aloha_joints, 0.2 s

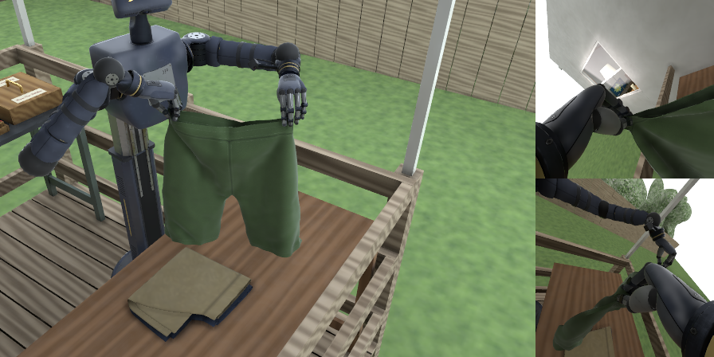R joints 69 61 -25 119 115 -84 -4, 395 -190 550, 5 24 -97, 38 89 24, 0, tips 16 42 124, 21 51 126, 5 48 126, -12 47 122, -28 49 109. L joints 88 27 -63 84 76 -48 6, 666 -8 550, 37 -36 -86, -55 66 -51, 0, tips 15 -39 125, 21 -51 126, 5 -48 126, -12 -47 122, -28 -49 109. Torso joints 812. Base. Camera 1376 -970 1224, -51 63 -59, 77 63 2
[1.539, 0.477, -1.104, 1.466, 1.328, -0.839, 0.112, 0.00, 0.015, -0.039, 0.125, 0.021, -0.051, 0.126, 0.005, -0.048, 0.126, -0.012, -0.047, 0.122, -0.028, -0.049, 0.109, 1.207, 1.072, -0.439, 2.080, 2.006, -1.472, -0.070, 0.00, 0.016, 0.042, 0.124, 0.021, 0.051, 0.126, 0.005, 0.048, 0.126, -0.012, 0.047, 0.122, -0.028, 0.049, 0.109, 0.812, 0.000, 0.000, 0.000]

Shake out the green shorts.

[1.541, 0.438, -1.126, 1.426, 1.323, -0.782, 0.087, 0.00, 0.022, -0.083, 0.098, 0.018, -0.025, 0.112, 0.005, -0.034, 0.118, -0.012, -0.048, 0.122, -0.028, -0.050, 0.109, 1.204, 1.088, -0.438, 2.085, 2.002, -1.473, -0.052, 0.00, 0.021, 0.083, 0.099, 0.018, 0.024, 0.112, 0.006, 0.034, 0.117, -0.012, 0.047, 0.122, -0.028, 0.050, 0.109, 0.813, 0.000, 0.000, -0.001]
